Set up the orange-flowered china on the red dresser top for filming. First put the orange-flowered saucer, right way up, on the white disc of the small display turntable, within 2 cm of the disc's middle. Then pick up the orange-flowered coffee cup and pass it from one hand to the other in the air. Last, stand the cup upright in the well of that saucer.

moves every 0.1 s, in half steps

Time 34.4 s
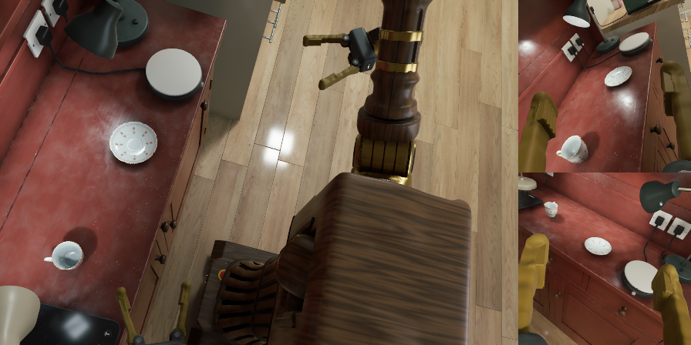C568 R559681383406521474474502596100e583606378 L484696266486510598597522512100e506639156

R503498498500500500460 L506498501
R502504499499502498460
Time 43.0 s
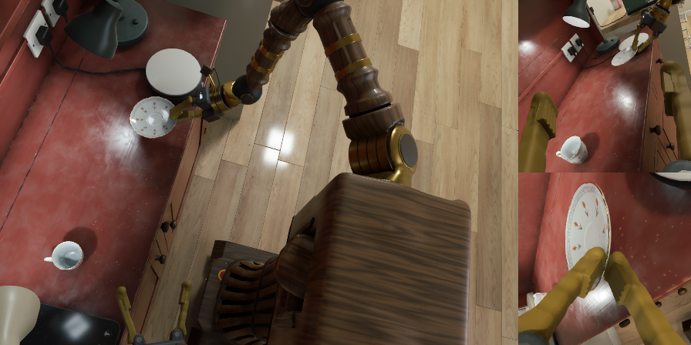C568 R484743376419557490557582507002e557640391 L484696266486510598597522512100e506639156

R509484525500502500500
R515474548501506502500
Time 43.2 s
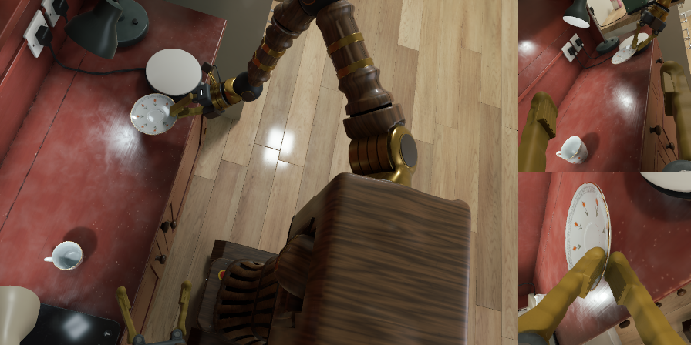C568 R484742378419558491557582506002e559640392 L484696266486510598597522512100e506639156

R521468568501510502500
R527468588501514502500
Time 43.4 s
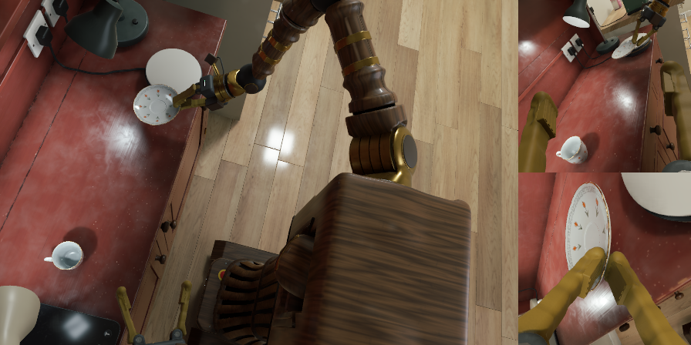C568 R486739385418557493557582504002e564638394 L484696266486510598597522512100e506639156

R530474600499516503500
R531486604501516504500e537520519
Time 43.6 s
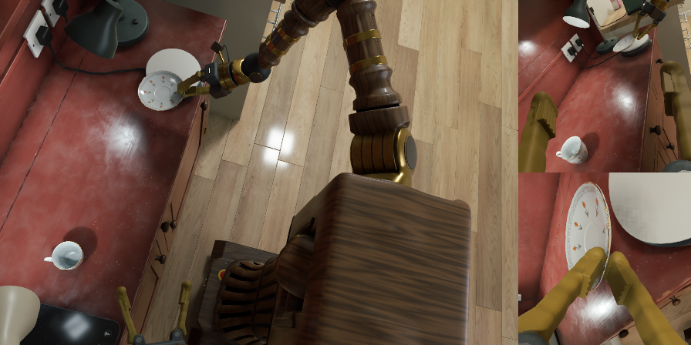C568 R488737394418557497557582501002e571638396 L484696266486510598597522512100e506639156

R530498603502516503500
R528508592502514503500
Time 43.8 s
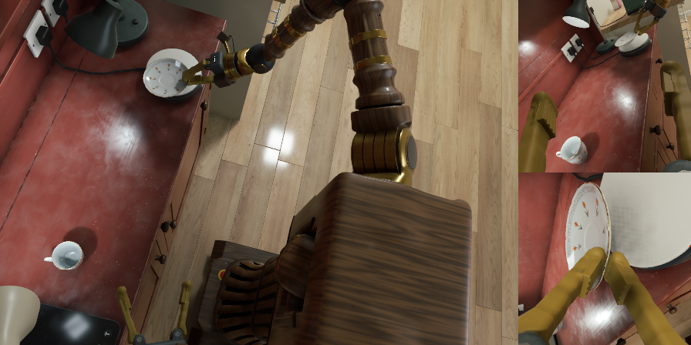C568 R490738403417556501556583499002e575639397 L484696266486510598597522512100e506639156

R526516579501510502500
R523520559
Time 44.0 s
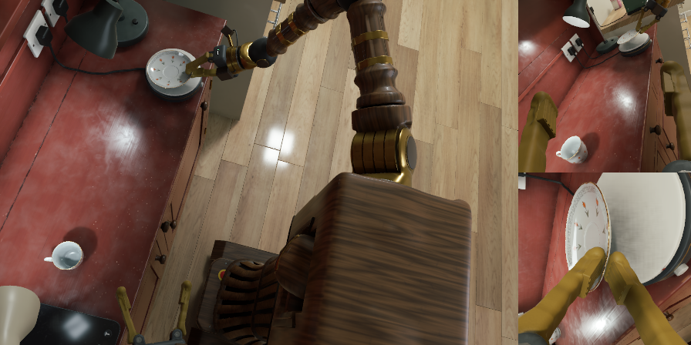C568 R492740410417555503555583498002e579642399 L484696266486510598597522512100e506639156

R518520541
R510514522
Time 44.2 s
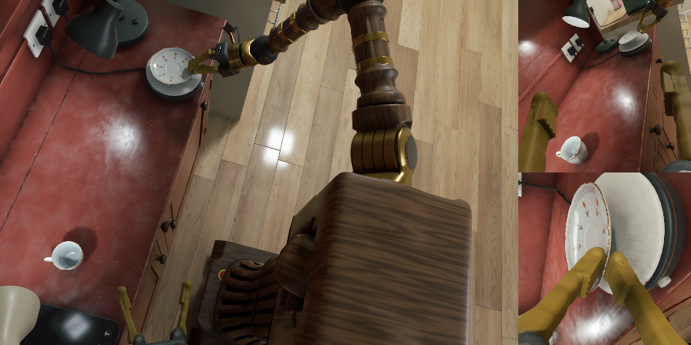C568 R493742413417555504555583497002e580645400 L484696266486510598597522512100e506639156

R508510509
R507504503
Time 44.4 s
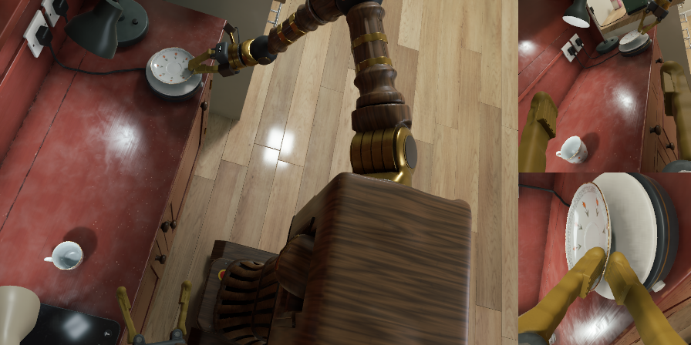C568 R493743414417555504555583497002e580647400 L484696266486510598597522512100e506639156

R507502500
hold
